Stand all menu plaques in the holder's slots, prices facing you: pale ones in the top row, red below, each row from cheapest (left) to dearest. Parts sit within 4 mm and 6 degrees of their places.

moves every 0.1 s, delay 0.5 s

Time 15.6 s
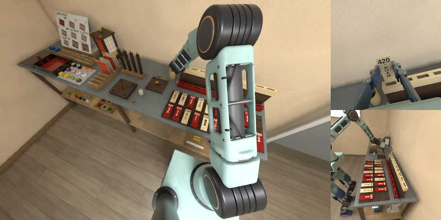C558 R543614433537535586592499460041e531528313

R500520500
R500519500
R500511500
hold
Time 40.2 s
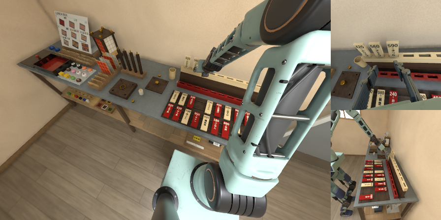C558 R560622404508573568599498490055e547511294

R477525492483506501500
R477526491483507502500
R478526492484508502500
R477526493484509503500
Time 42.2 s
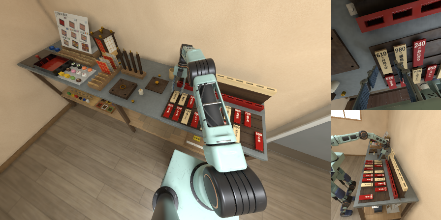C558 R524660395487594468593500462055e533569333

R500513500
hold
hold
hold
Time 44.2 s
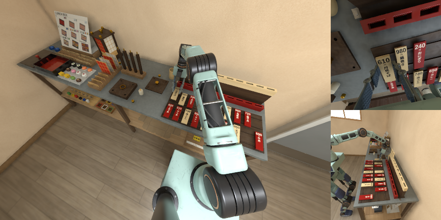C558 R524659396490597476593500463041e531560331

R531470502517496495500
R531471502517496495500
R531472502516498495500
R531472502516499495500
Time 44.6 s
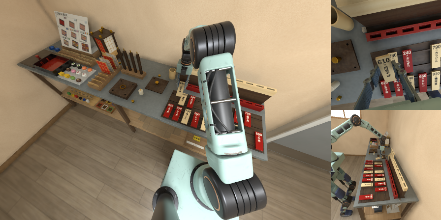C558 R535644396501600502595500470041e529531315

R531473503517500496500
R531473503517501496500
R530475502517502496500
R530478501517503495500
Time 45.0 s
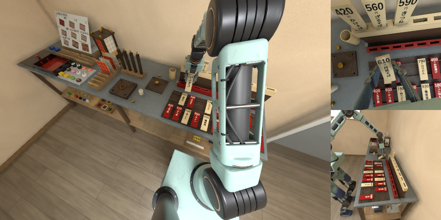C558 R547633396507597525597500475041e532519305

R530482502516504495500
R529485503516504495500
R528489507517504495500
R526493513517505495500
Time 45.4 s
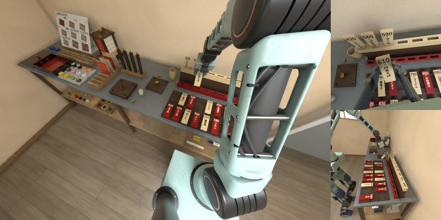C558 R562619397514585552597500475041e537508290

R522497519516505494500e503511520
R518500522516504494500e501515526
R516503524516504494500
R512506527514503495500
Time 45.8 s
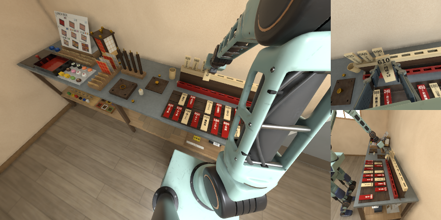C558 R575612398523568570595500469041e540506287

R509508522510503496500
R505508510
R501506502
R500505500
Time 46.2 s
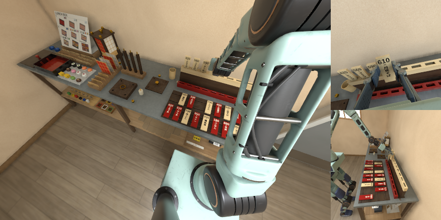C558 R585611406533546582593500463041e540513298

R500504500
R500503500
hold
hold
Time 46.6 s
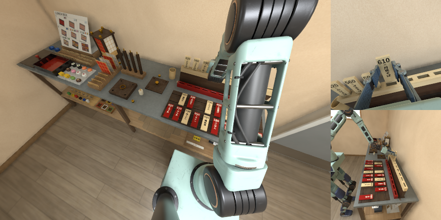C558 R588614413538535586592500460041e539519305

hold
R498501499500501500500
R497502498500502499500
R498504498
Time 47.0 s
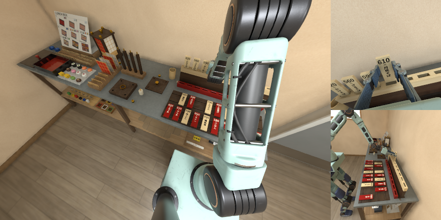C558 R588615413537535586592500460041e539520307

R499506499
R500511500
R500517500
R500520500
R500519500
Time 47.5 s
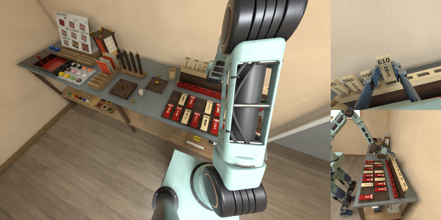C558 R587616413539535585591499459041e538521307

R500511500
hold
hold
R499502500500500500514
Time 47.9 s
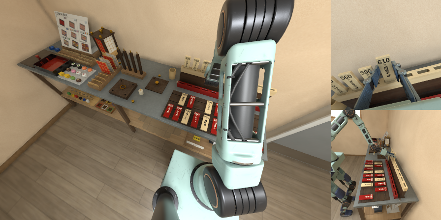C558 R587621413539535585591499458041e538524310

hold
hold
hold
hold
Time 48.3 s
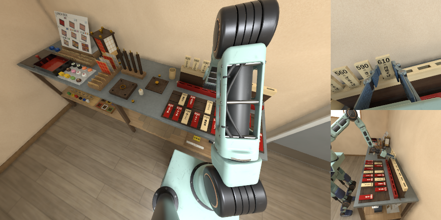C558 R587625413539534585591499458041e538527313

hold
hold
hold
hold
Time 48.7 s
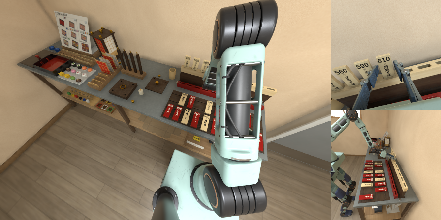C558 R587626413539534585591499458055e538527313

hold
R496498489495500502500
R491496478490499504500
R491494474487498506500
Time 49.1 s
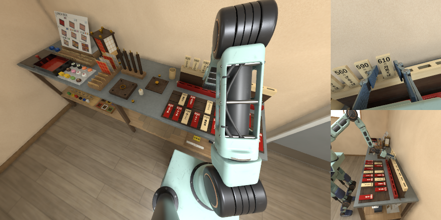C558 R587626413539534585591499458055e538527313

R495496476484498507500
R501496476483497507500
R507496474483497506500
R513496474483498506500
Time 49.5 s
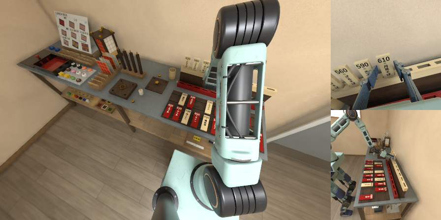C558 R586626411539537584591499458055e538525311

R517496476483499506500
R520497476483500506500
R520499475482500507500
R520504474483500507500
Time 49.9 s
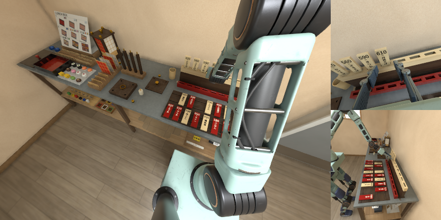C558 R584624400531558575592499462055e541514298

R519511474483500507500
R518519475483500507500
R519524475483501506500
R519526475483501506500
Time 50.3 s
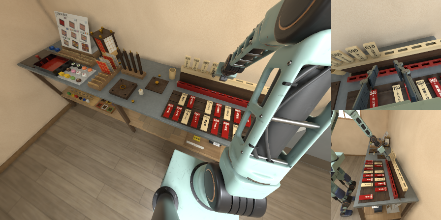C558 R591622389524578558593498464055e550508289

R520527475483501507500
R520528475483501507500
R519528476484501506500
R519528478484501506500
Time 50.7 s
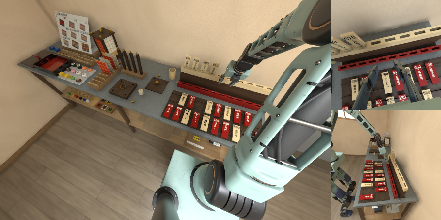C558 R599627378515592536593499464055e560509289

R519528480483501507500
R517528484483501507500
R513529489484501507500
R509528494485501506500
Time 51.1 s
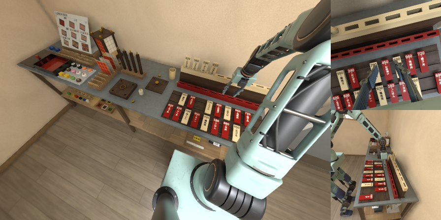C558 R607638367505599511593499463055e568518298

R505525497487500505500
R501515499493500503500
hold
hold
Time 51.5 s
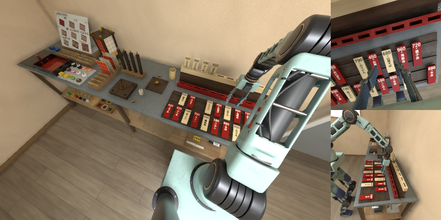C558 R615650358494599486593500462055e578532308

hold
R499509502
R497519502
R498523501
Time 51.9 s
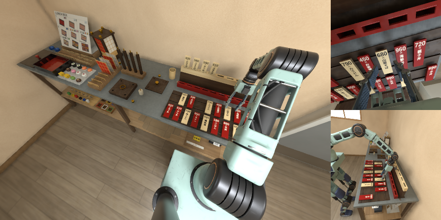C558 R618661356486594468592500461055e584551317

R499521500
R500512500
R500504500
hold
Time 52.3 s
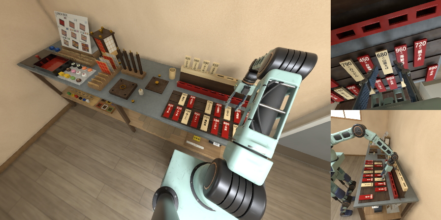C558 R618663357487594468592500461055e584553318

hold
R500500500500499500460
R500500500500499500460
R500500500500500500460
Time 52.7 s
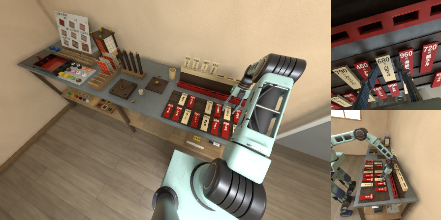C558 R617670356486594468592500462055e585556319

R500500500500500500460
R500500500500500500490
R500500500500500500490
R500497500500500500490
